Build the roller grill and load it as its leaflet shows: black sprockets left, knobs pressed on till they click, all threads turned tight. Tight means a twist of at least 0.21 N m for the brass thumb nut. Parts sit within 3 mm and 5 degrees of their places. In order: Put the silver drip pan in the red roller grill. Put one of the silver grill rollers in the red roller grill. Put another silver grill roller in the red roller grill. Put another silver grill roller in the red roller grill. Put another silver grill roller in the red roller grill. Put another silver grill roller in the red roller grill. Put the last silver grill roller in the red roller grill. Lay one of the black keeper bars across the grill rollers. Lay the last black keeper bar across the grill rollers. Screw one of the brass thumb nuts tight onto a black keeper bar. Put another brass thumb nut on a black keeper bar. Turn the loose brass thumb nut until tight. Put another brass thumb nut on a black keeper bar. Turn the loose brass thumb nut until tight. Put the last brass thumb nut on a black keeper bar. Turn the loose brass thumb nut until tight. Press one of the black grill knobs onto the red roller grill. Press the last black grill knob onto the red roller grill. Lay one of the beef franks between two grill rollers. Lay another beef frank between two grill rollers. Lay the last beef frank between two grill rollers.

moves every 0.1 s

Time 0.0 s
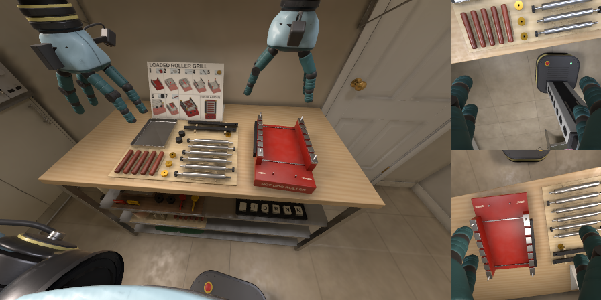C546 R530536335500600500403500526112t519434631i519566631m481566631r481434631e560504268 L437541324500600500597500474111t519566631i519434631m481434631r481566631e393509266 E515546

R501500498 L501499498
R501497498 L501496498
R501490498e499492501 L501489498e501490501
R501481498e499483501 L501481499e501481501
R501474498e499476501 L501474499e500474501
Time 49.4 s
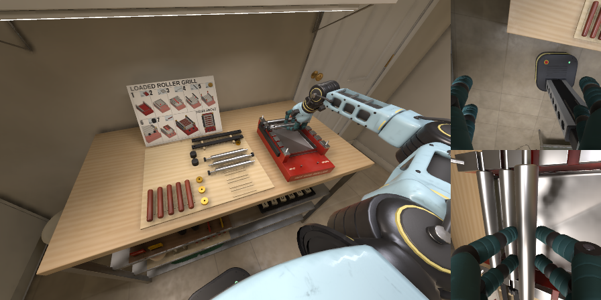C546 R579607398491590542522543412016t519485631i519517631m481517631r481485631e606552301 L390542256500600500588500547111t519566631i519434631m481434631r481566631e397509183 E472546

R500517499
R500511498
R500505498
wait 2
R500500499t500507498i500487495m500487495r500511495
Rt500502500i500495499m500496499r500504499
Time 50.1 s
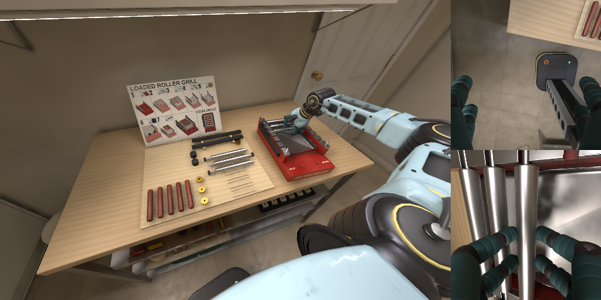C546 R579612398491590542522543412017t519485631i519517631m481517631r481484631e606553302 L390542256500600500588500547111t519566631i519434631m481434631r481566631e397509183 E472546

Rt500499500i500501500m500501500r500499500
R500497498t500497500i500503500m500503500r500497500
R501488494t500496500i500504500m500504500r500496500
R499478488
R488472479498499500500t500497500r500497500
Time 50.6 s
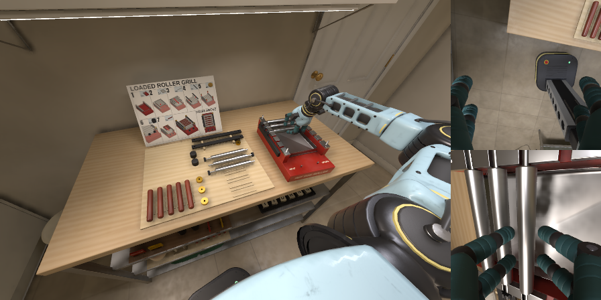C546 R579608396491590542522543412025t519480631i519521631m481521631r481480631e607553300 L390542256500600500588500547111t519566631i519434631m481434631r481566631e397509183 E472546

R472472472496499499500
R453481466493498498500
R440490463491498498500t500499500r500499500
R432498461490498498500
R429503460489498498500
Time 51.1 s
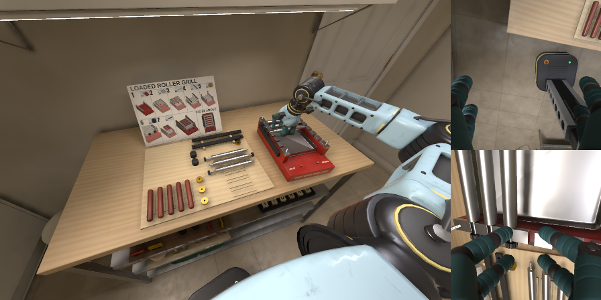C546 R557602381492594533525533409028t519478631i519522632m481522631r481478631e607552300 L390542256500600500588500547111t519566631i519434631m481434631r481566631e397509183 E472546

R429507460489498498500
R429510460489497498500e474493531 Le500500500
R429512461489497498500
R430514462489497498500
R432518463489498497500
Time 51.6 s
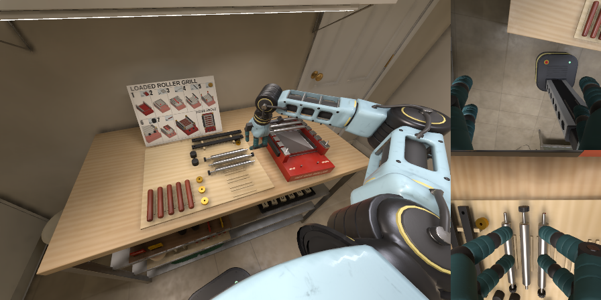C546 R527607365495598517529518406028t519478631i519522632m481522631r481478631e596549313 L390542256500600500588500547111t519566631i519434631m481434631r481566631e397509183 E472546

R437521465490498498500
R450523472492498498500
R466522481494499499500
R482515490
hold
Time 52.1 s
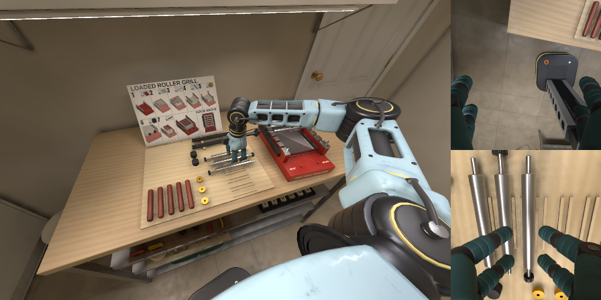C546 R510616356498600508531508405028t519478631i519522632m481522631r481478631e582550323 L390542256500600500588500547111t519566631i519434631m481434631r481566631e398509183 E472546

R499502498
hold
hold
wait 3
R502500500
hold
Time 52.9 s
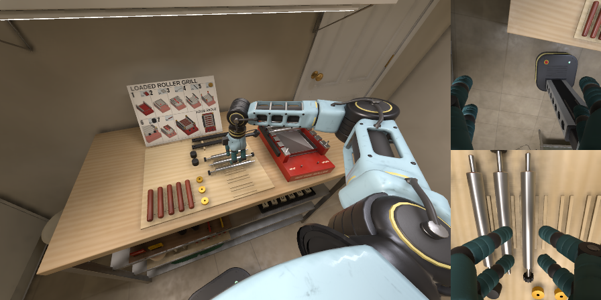C546 R510616355498600508531508405028t519478631i519522632m481522631r481478631e582551323 L390542256500600500588500547111t519566631i519434631m481434631r481566631e397509183 E472546

hold
hold
hold
R500511499
R500523499
R501532499e495507503
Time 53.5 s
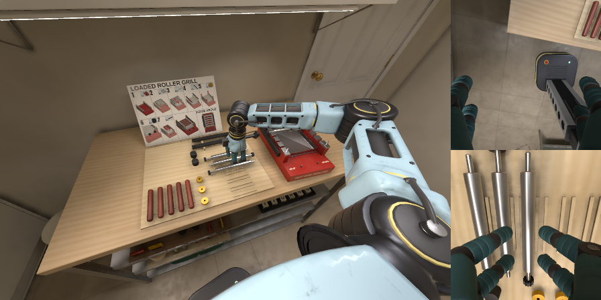C546 R510620356498600507531508405028t519478631i519522632m481522631r481478631e581552324 L390542256500600500588500547111t519566631i519434631m481434631r481566631e397509183 E472546

R500531499
R501527499
R501523499
R501515499
hold
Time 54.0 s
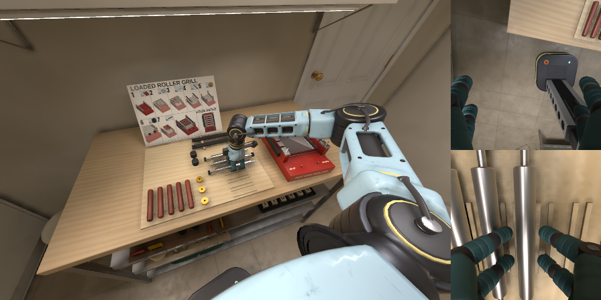C546 R510631356498600507531508405028t519478631i519522632m481522631r481478631e579554324 L390541256500600500588500547111t519566631i519434631m481434631r481566631e398509183 E472546

hold
Ri500501500
hold
Rt500505500i500495500m500496500r500505500
hold
Rt500505500i500495500m500496500
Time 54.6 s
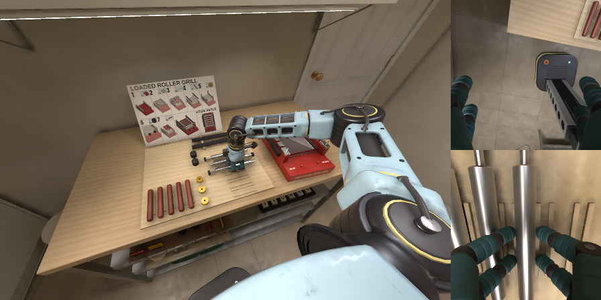C546 R510632356498600508531508405021t519482631i519518631m481519631r481482631e579555324 L390541256500600500588500547111t519566631i519434631m481434631r481566631e398509183 E472546

Rt500505500i500495500m500495500r500505500
Rt500500499i500499500r500499500
Rt500503499i500495498m500497499r500503499
Rt500506497i500489495m500491496r500509496
Rt500511496i500483493m500485494r500516494
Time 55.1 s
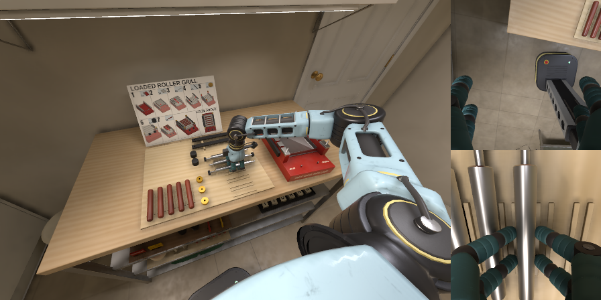C546 R510632356498600507531508405017t519483631i519517631m481517631r481483631e579555324 L390541256500600500588500547111t519566631i519434631m481434631r481566631e398509183 E472546

R500498499t500511496i500483493m500484494r500516494
R501489499m500485494
R501477500
R505462501
R510452504501500501500
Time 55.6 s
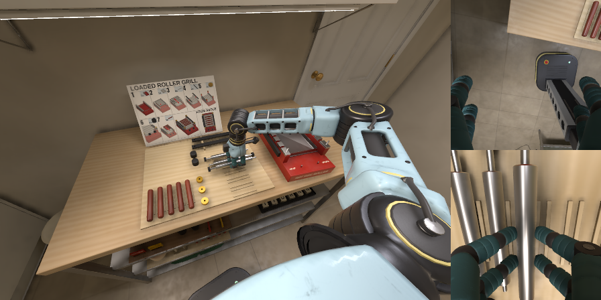C546 R511623356498600508531508405016t519484630i519516631m481516631r481484630e581553324 L390541256500600500588500547111t519566631i519434631m481434631r481566631e398509183 E472546

R523447509503500501500
R537448516505501502500
R551456522506502502500
R560465526507502502500
R565474528508502502500
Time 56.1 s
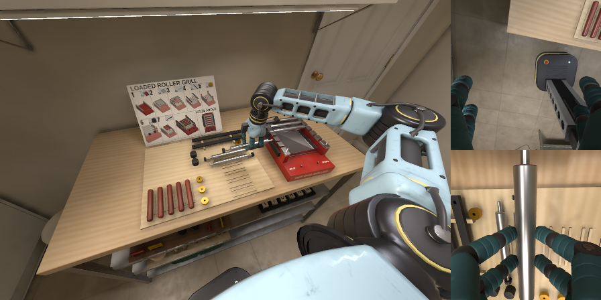C546 R528604364494599516529517406016t519484630i519516631m481516631r481484630e594549315 L390541256500600500588500547111t519566631i519434631m481434631r481566631e397509183 E472546

R567480529509502502500
R568486529510502502500
R568489529510502502500
R569493529510503502500
R568495530510503502500
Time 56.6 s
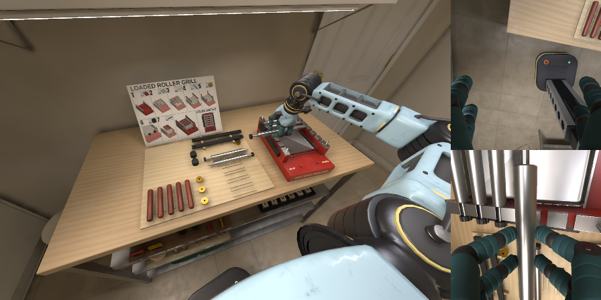C546 R557599378491595529525531408016t519484630i519516631m481516631r481484630e607551301 L390541256500600500588500547111t519566631i519434631m481434631r481566631e397509183 E472546

R567497529510503502500
R562499527509502501500
R552500521508502501500
R538500515507501501500
R522500508e503505495 Le499500501
